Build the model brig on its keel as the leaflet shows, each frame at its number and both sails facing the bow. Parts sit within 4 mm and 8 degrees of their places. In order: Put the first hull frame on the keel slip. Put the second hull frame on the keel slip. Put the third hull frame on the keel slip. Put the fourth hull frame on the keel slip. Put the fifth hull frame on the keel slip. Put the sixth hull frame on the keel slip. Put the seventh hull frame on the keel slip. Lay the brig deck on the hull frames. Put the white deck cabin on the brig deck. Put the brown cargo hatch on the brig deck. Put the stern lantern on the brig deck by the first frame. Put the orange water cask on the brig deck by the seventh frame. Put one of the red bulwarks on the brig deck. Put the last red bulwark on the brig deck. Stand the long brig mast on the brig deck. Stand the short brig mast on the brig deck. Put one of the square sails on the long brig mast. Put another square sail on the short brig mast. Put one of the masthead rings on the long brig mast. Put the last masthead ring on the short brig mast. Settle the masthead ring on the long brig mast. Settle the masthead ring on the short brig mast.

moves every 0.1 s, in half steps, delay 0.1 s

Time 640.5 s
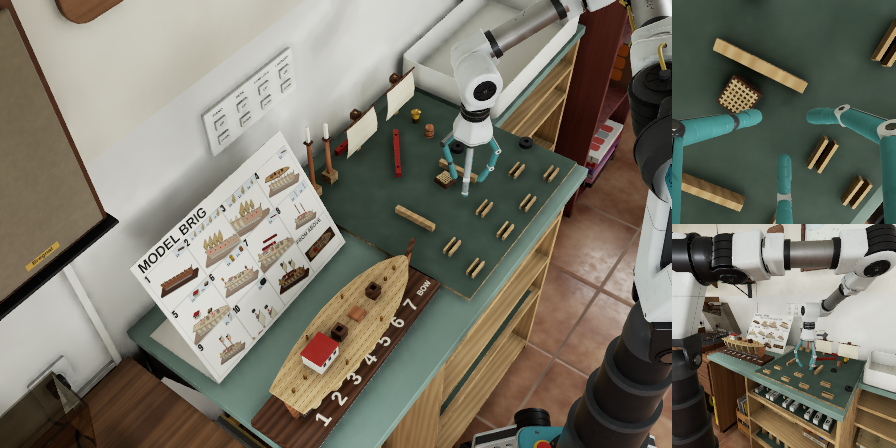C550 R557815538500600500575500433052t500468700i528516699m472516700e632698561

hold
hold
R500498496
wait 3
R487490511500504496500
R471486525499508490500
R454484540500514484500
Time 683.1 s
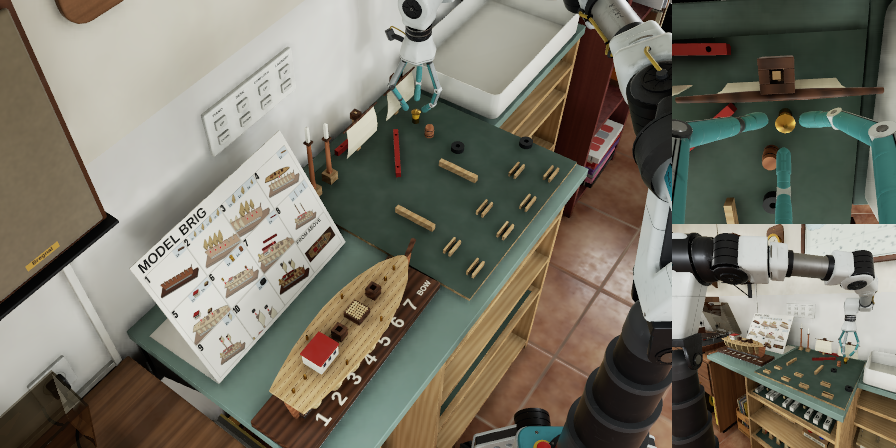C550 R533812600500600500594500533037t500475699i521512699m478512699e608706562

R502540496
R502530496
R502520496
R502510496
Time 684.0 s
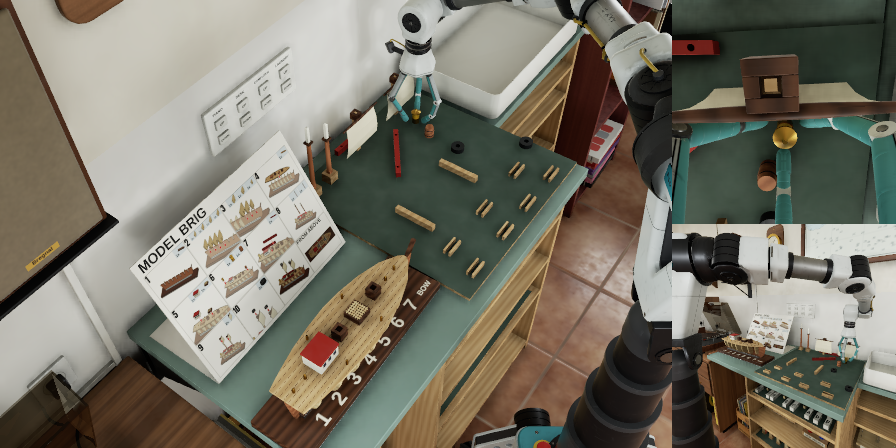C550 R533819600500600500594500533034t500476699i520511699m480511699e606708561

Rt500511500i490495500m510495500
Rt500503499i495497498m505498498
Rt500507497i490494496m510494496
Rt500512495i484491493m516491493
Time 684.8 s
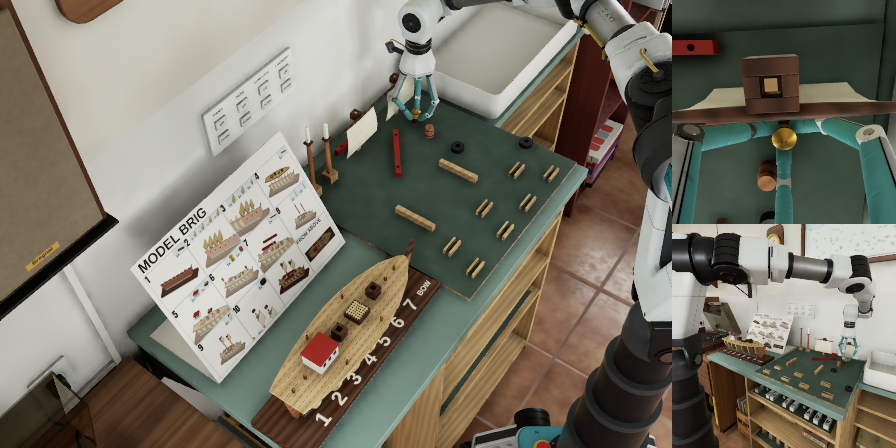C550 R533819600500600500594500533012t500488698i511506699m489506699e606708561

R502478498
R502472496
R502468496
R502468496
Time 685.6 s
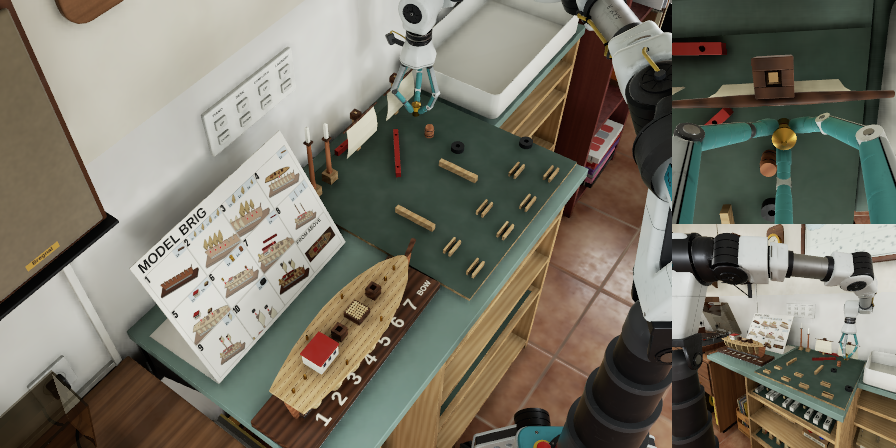C550 R533813600500600500594500533012t500488698i511506699m489506699e608706562

hold
R493490473
R483482448
R470470413
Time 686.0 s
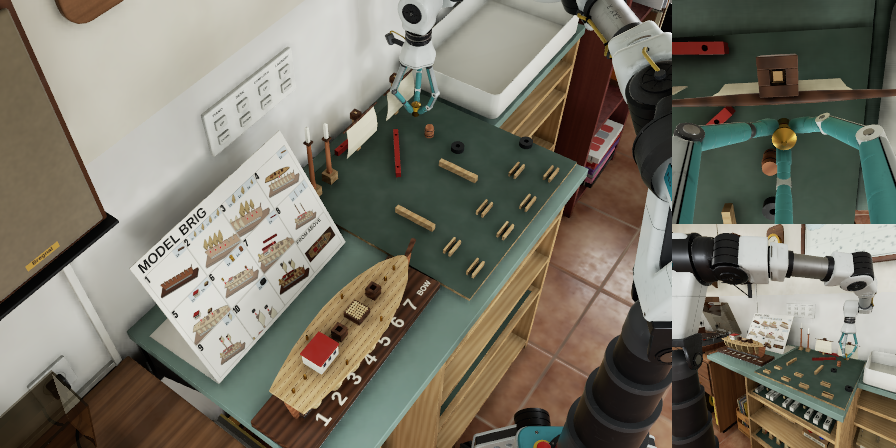C550 R532813599500600500594500533012t500488698i511506699m489506699e608706562

R465462390
R460458371
R459460365
R459462361500502498500
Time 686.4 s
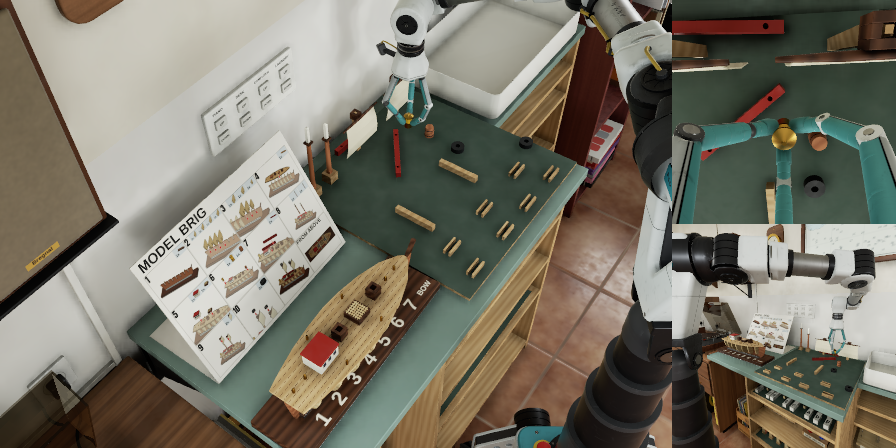C550 R526807582500600500594500533012t500488698i511506699m489506699e610705562

R460462359
R460464359
R460466357500500500500
R458468359
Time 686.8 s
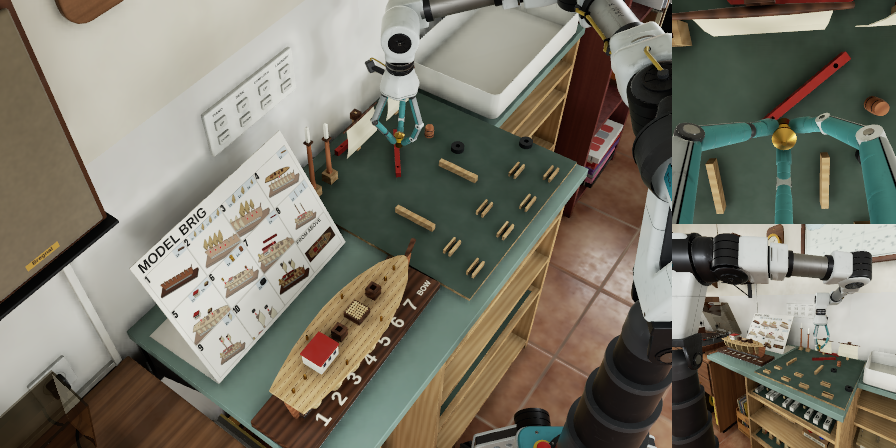C550 R519801556500600500595500532012t500488698i511506699m489506699e605705561

R458468359e441506490
R456470359e429508485
R454470359e425508483
R454472359e420512478
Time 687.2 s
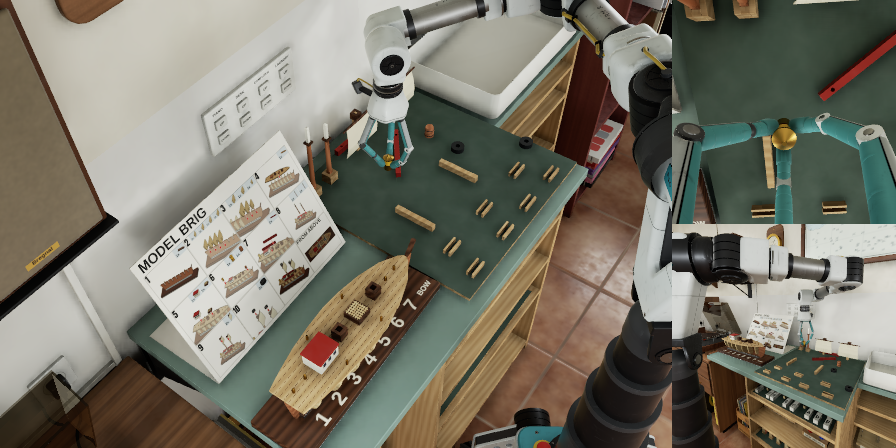C550 R511797534500600501595500532012t500488698i511506699m489506699e595706559

R453472361e414508473
R453472361t500510497i484493494m515490494
R451472361
R449472360
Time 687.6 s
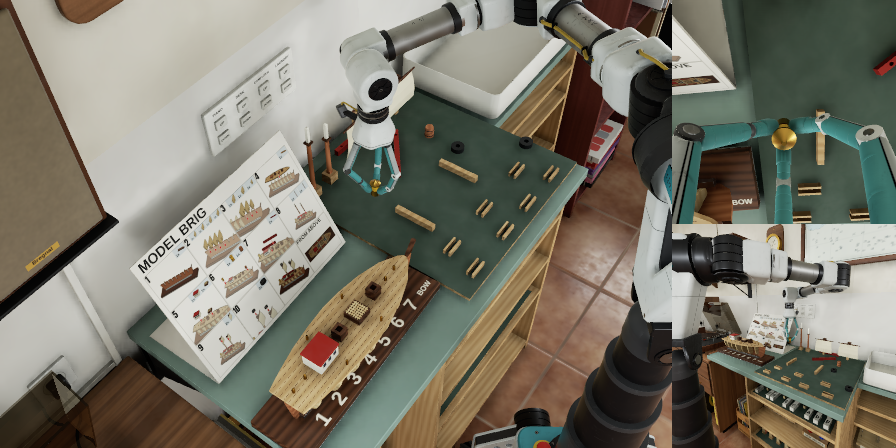C550 R503793511500600501595500532012t500488698i510506699m488506699e580708554

R449472360
R449472362500500498500
R449472360
R449472360i485492494m516492493
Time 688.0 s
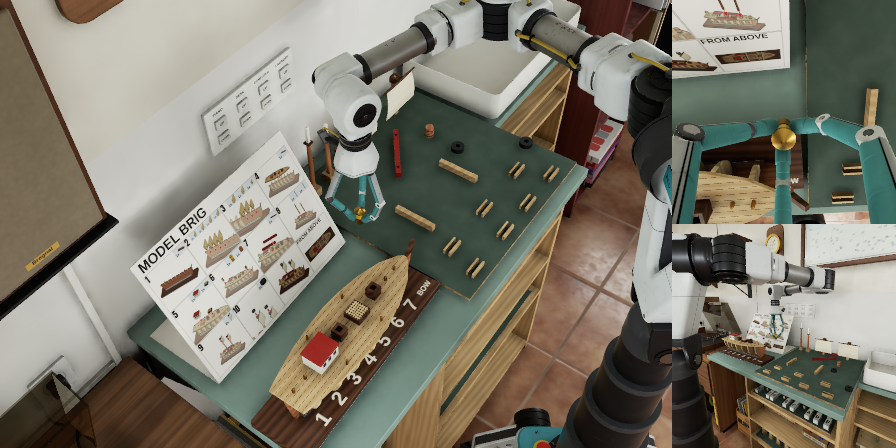C550 R495789489501600501595499532012t500487698i510506699m488505699e562709544

R449472360
R449472362
R449472362e411490409
R449474362e415488403
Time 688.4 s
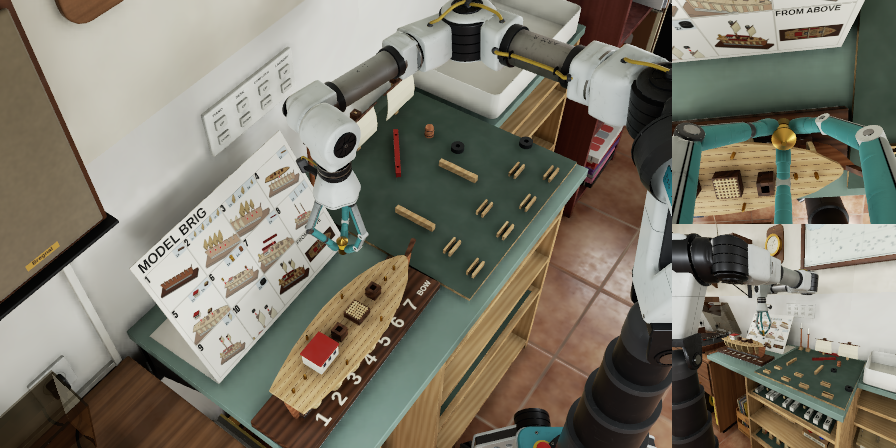C550 R487785469501600501595498532012t500488698i510506699m489506698e550710534

R449474360e420490396
R451476361
R451478361
R454482359
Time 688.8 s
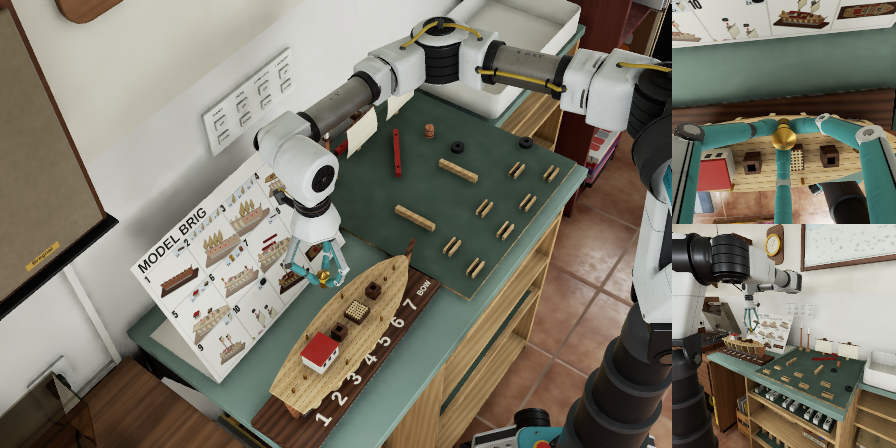C550 R478781444502600501595498532012t500488698i510506699m489506698e533708512

R456486359
R460494357
R462504358
R467518364
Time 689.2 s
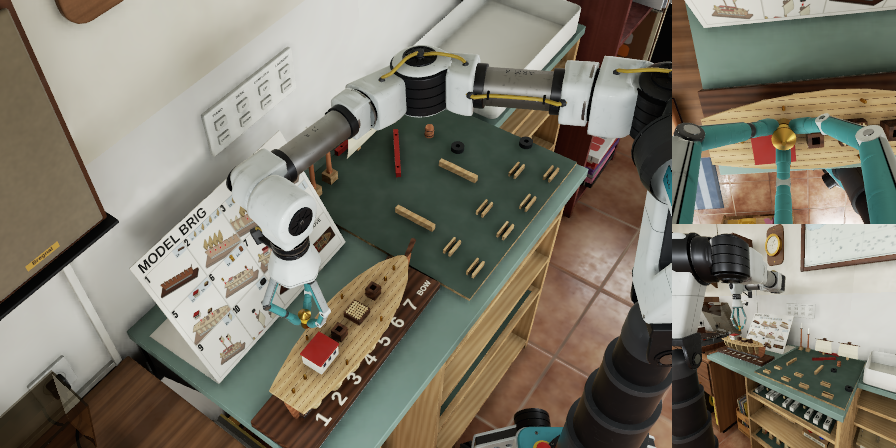C550 R471780424502600501595498532012t500488698i510506699m489506698e526707496

R474530375
R484538400
R489536427
R494526457
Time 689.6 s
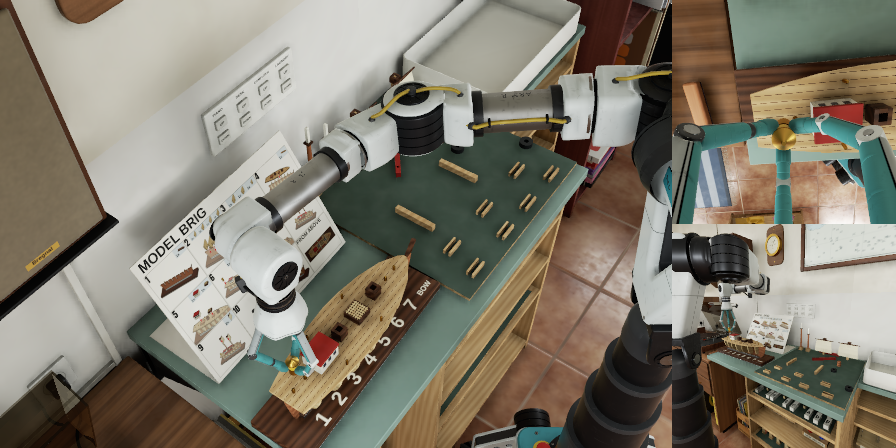C550 R466786403502600501595498532012t500488698i510506699m489506698e522710472

hold
hold
hold
hold
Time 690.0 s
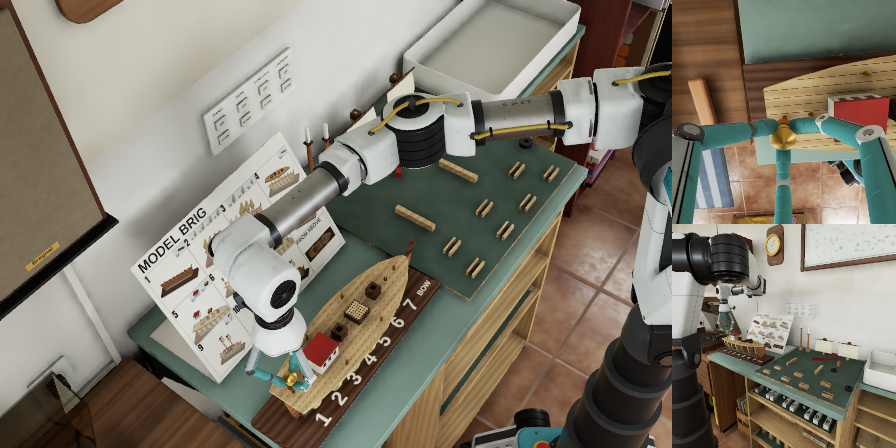C550 R466787401501600501595499532012t500488698i510506699m489506698e522710469

Ri485491494m517492494
hold
R504498500
hold
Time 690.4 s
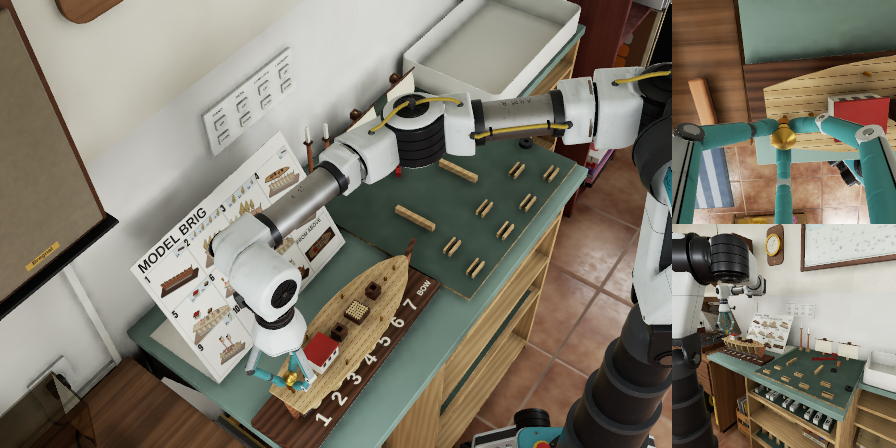C550 R466787401501600501595499532012t500487698i511505699m489506699e522711470

hold
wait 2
R502504498
R502510498500500498500
R502514498
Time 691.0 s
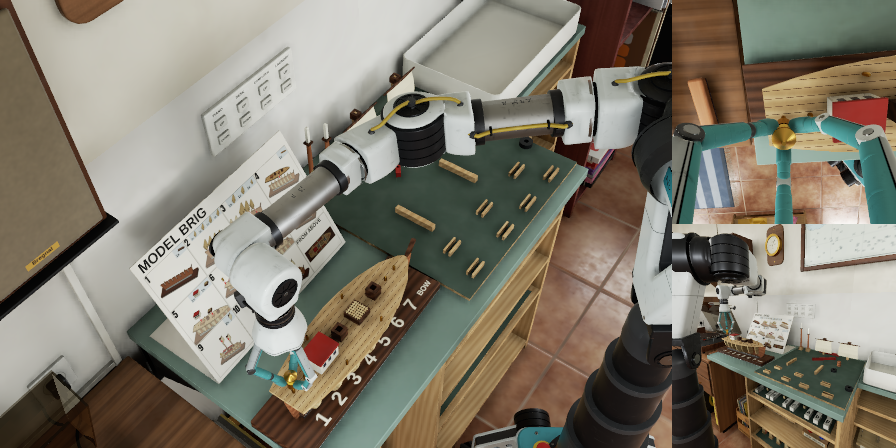C550 R466788401501600501595499532012t500487698i511505699m489506699e522711470

R502512498
R502510496
R502510498
R502512498
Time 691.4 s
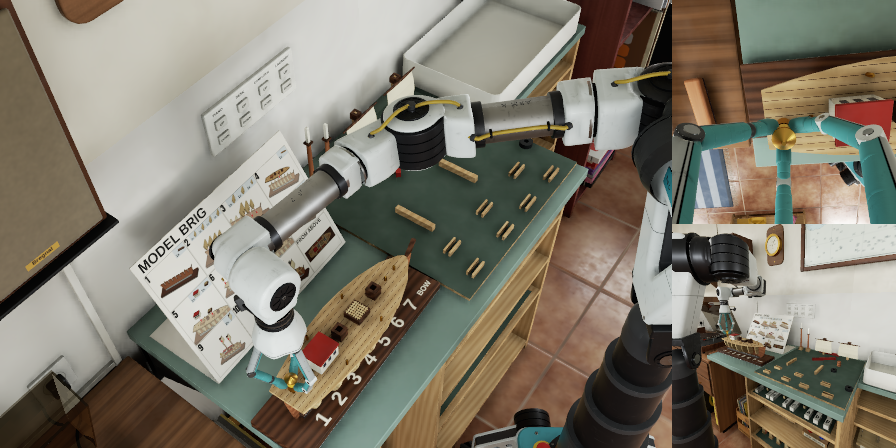C550 R466790401502600501595498532012t500487698i511505699m489506699e522712469

R502514498
R502514498i484492493m516491493
R502512498
R502510498
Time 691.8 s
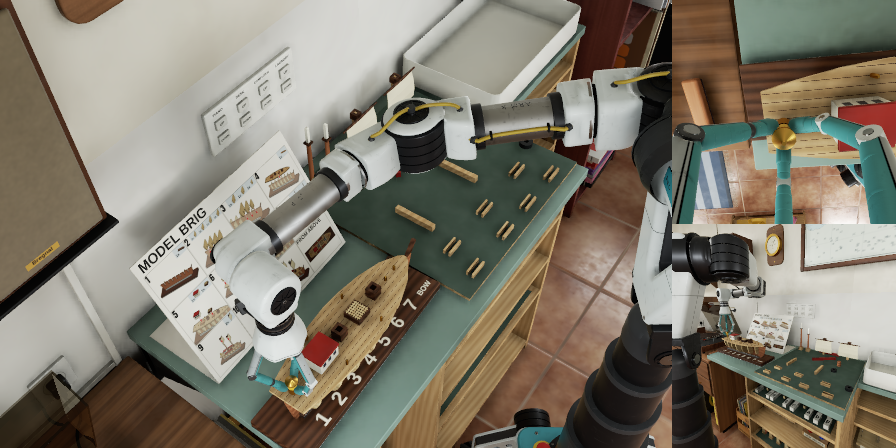C550 R466792401502600501595498532012t500487698i511505699m489506699e522713469

R502506498
R502504498
hold
R502500498
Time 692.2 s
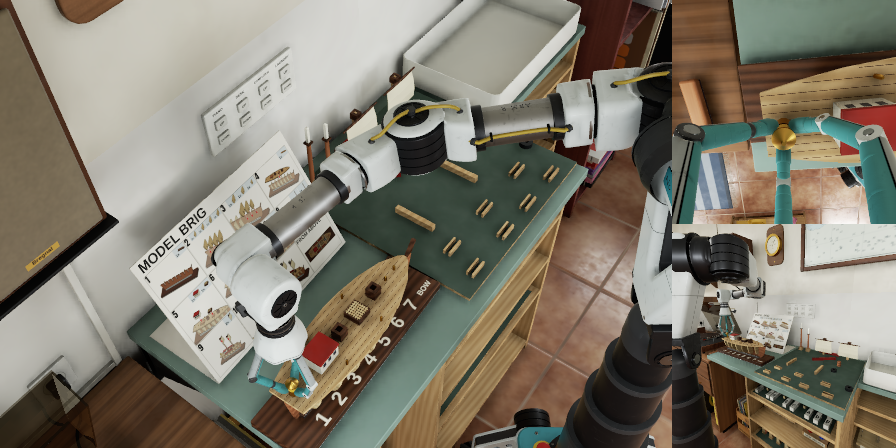C550 R466794401502600501595498532012t500487698i511506698m489506699e522714469

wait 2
Rt500505499i492496497m508495497
Rt500501500i500500501m500500501
Rt500499500i501500500m499500500
Rt500498500i501501500m499501500
Ri501501499m499501499
Rt500497500i502501500m498501500
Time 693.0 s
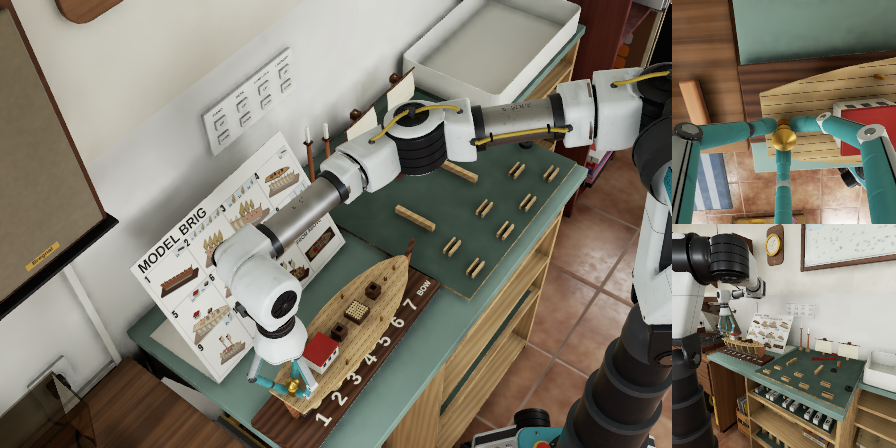C550 R466794401502600501595498532017t500485698i513507699m487507699e522714469

Rt500494500i506503500m495503500
Rt500494501i506504501m495503501
hold
Rm498502500
Rt500499500
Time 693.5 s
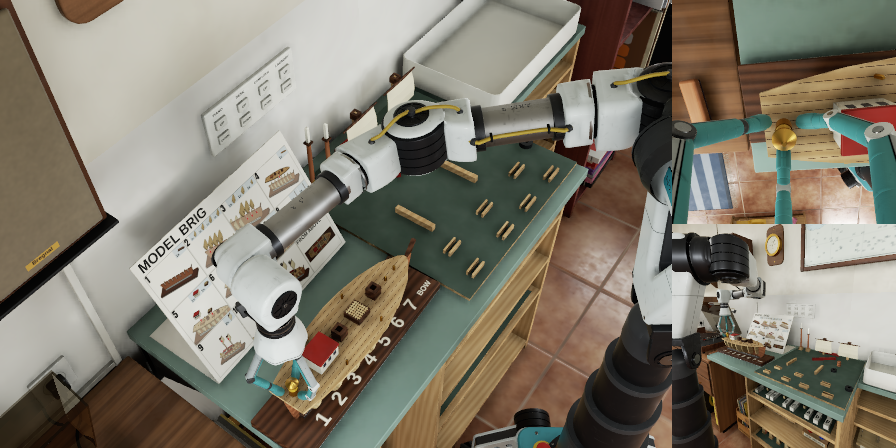C550 R466794401502600501595498532031t500478699i519511700m481511699e522714469

Rm499501500
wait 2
R502474498
R502452498
R502440498
R504446500t500497500i503502500m498501500
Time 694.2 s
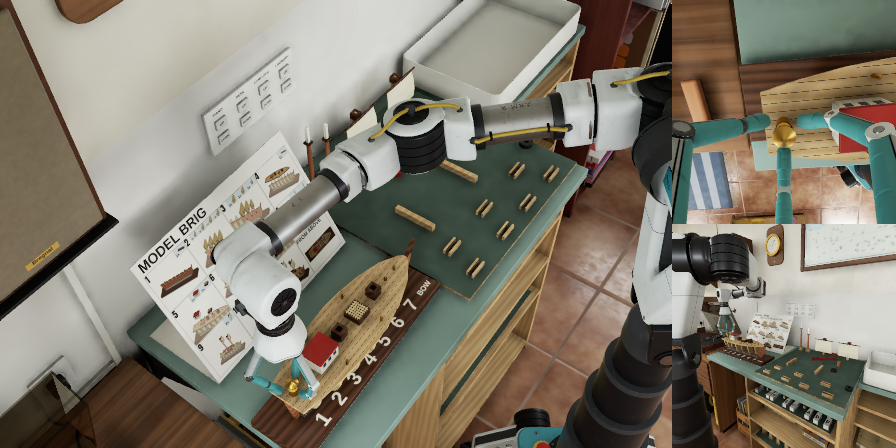C550 R466792401502600500595498532032t500478699i519511700m481511699e522713469

R507460509
R510468521m498501500
R519472548
R529474573
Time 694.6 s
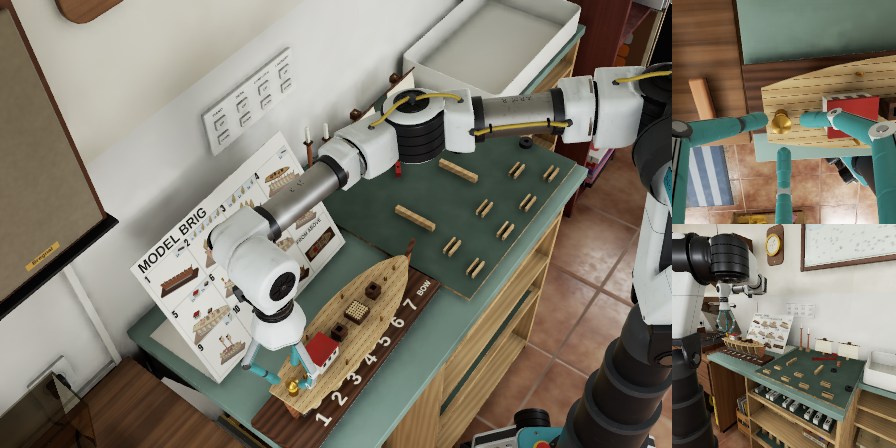C550 R467784403502600501595498532037t500475699i522513700m479512700e522708474

R540482600
R547490619
R552500630
R555506632
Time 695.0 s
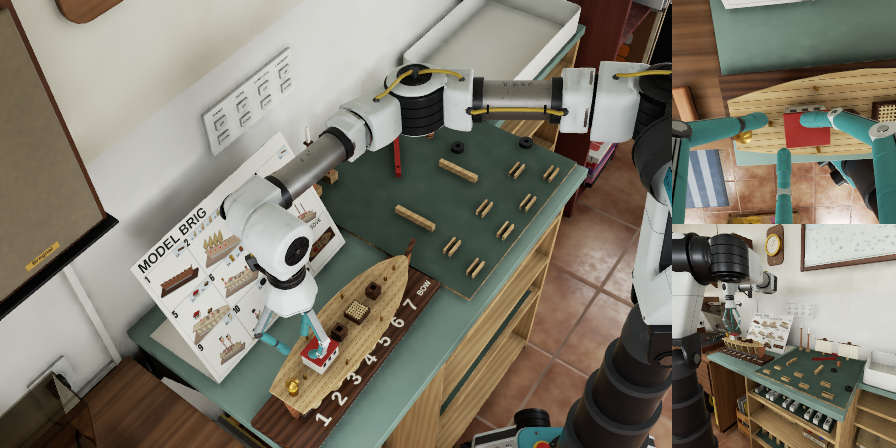C550 R472781420501600500595499532038t500475699i522513700m478513700e526708494

R557512630
R558516628
R558518628
R558520628
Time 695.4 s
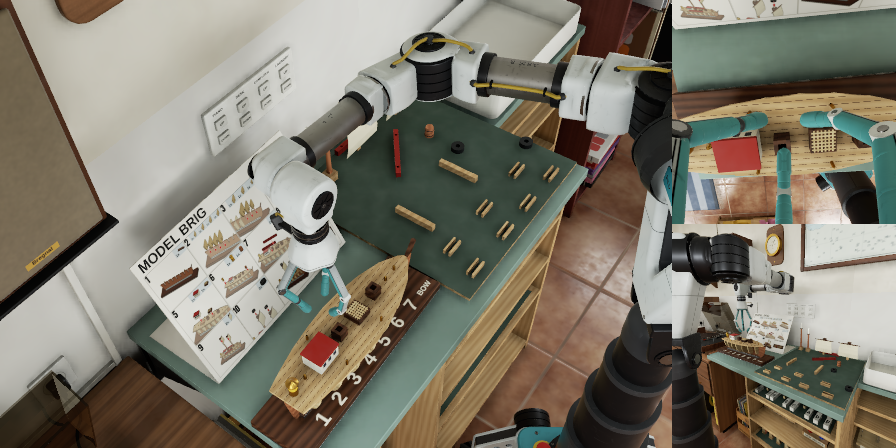C550 R480783439501600500595499532038t500475699i522513700m478513700e533709510

R558520628
R560522626
R560522626
R558522626
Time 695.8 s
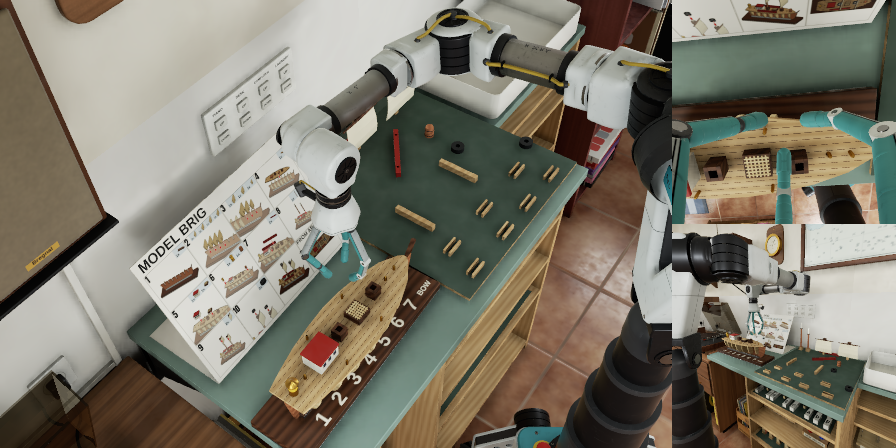C550 R490787463502600500595498532038t500475699i522513700m478513700e549711532

R558524626
R558524628
R558522628
R558522628
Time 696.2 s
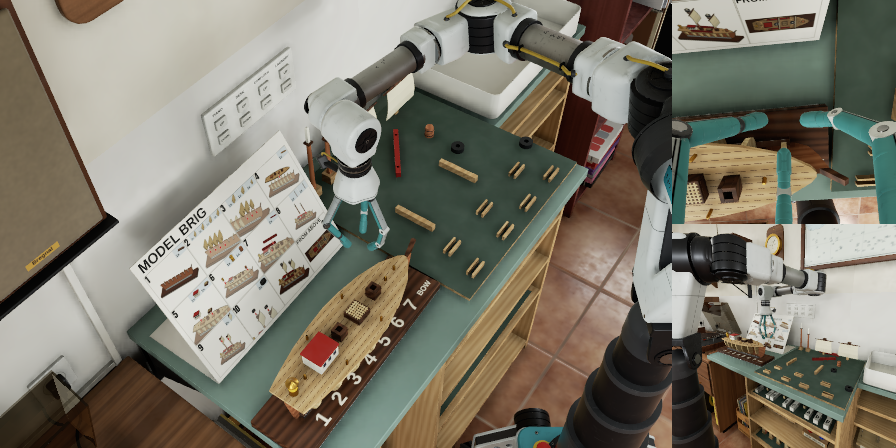C550 R498791481502600500595498532038t500475699i522513700m478513700e561711543

R558522628
R556522628502498500500e605486553
R556522628502500502500e606480547
R555520630502500504500
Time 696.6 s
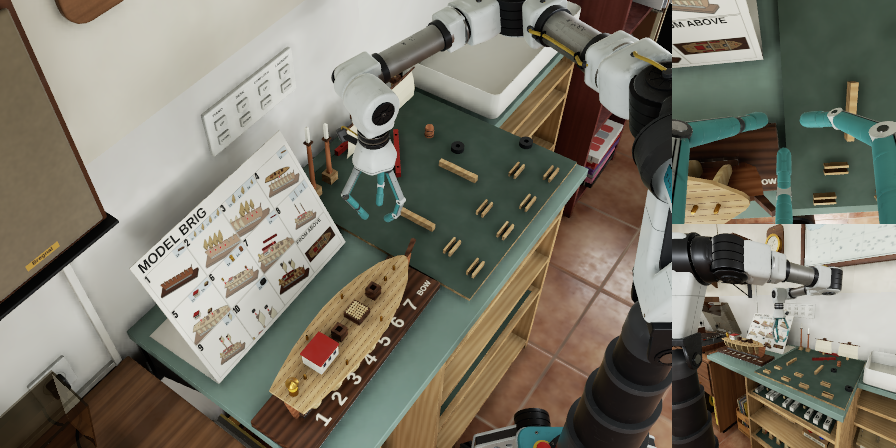C550 R508796506502600501594498533038t500475699i522513700m478513700e582709555

R553520630
R553520630
R553520630
R553522630
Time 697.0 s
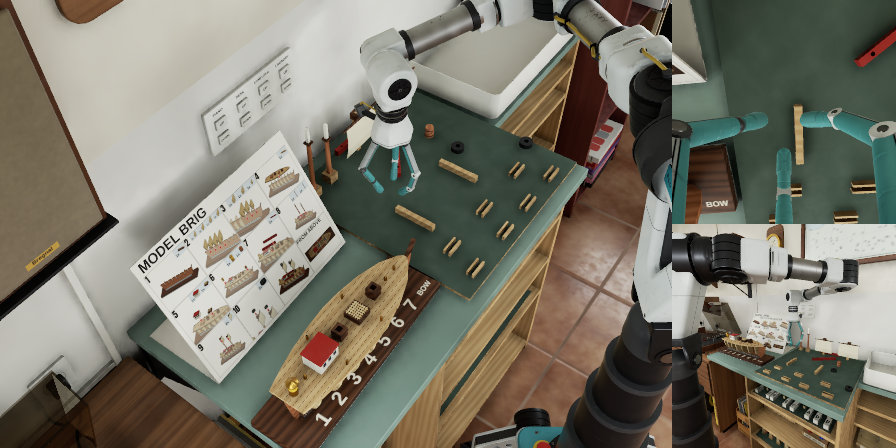C550 R515799525500600501595500533038t500475699i522513700m478513700e595707559

R553522630
R553522630
R553522630
R553522630
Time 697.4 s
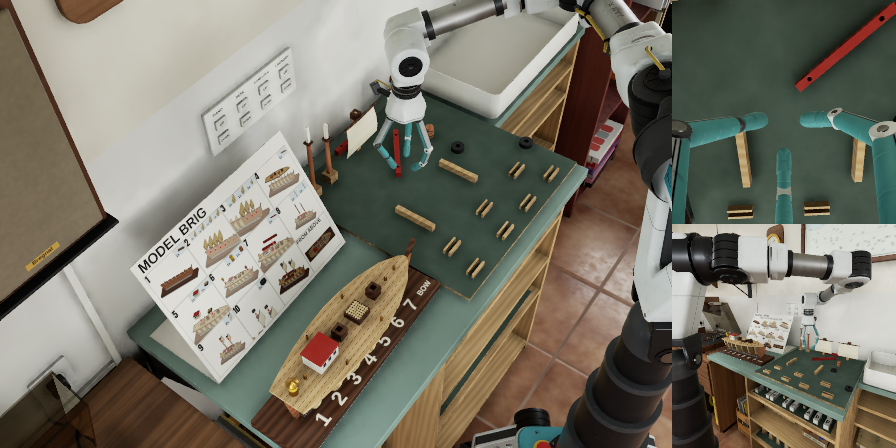C550 R524803546500600501595500533038t500475699i522513700m478513700e608704562

R555522630
R556524628
R554524624
R553522616
